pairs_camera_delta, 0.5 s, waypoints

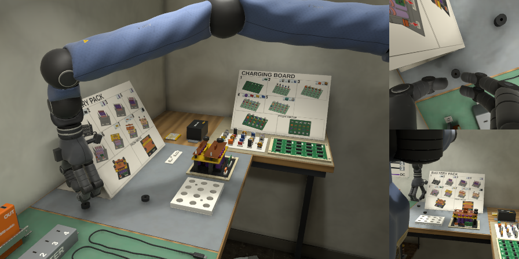R -313 177 846, 1 92 39, 75 26 -61, 23, tips 0 -24 158, 15 22 161, -15 22 161. Base. Camera 1320, 1 -94 -35

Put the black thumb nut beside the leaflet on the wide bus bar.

position x=+3 y=+33 z=+18 rotation rx=+0.3 ry=-0.2 rz=+0.4 grip=-1 thumb thumb_x=+0 thumb_y=+1 thumb_z=+0 index index_x=+0 index_y=+0 index_z=+0 middle middle_x=+0 middle_y=-1 middle_z=+0 | base forward=+0 left=+0 turn_left=+0.0
